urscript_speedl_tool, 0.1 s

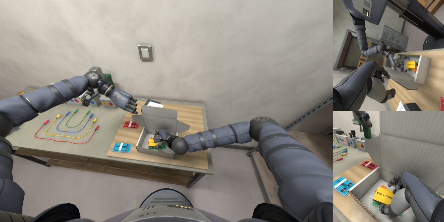R -64 610 298, -53 85 -3, -6 0 100, 37, tips 15 11 125, 15 82 125, 6 44 74, -10 41 66, -21 39 59. L -175 440 390, 41 87 25, -71 13 69, 19, tips 15 -23 124, 15 -71 125, 6 -43 75, -10 -40 66, -21 -39 59. Base. Head 0 49. Camera 685, 0 75 66, 100 0 0

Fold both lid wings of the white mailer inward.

speedl(in_tool([0.058, -0.013, -0.171, 0.04, -0.16, -0.07]), a=5) # right
rq_move(200) # right
set_thumb([0.000, 0.000, 0.000]) # right
set_index([0.000, 0.000, 0.000]) # right
set_middle([0.000, 0.000, 0.000]) # right
set_ring([0.000, 0.000, 0.000]) # right
set_little([0.000, 0.000, 0.000]) # right
speedl(in_tool([0.000, 0.000, 0.000, 0.00, 0.00, 0.00]), a=5) # left
rq_move(206) # left
set_thumb([0.000, 0.000, 0.000]) # left
set_index([0.000, 0.000, 0.000]) # left
set_middle([0.000, 0.000, 0.000]) # left
set_ring([0.000, 0.000, 0.000]) # left
set_little([0.000, 0.000, 0.000]) # left
set_base([0.000, 0.000, 0.00])
set_head([0.00, 0.00])
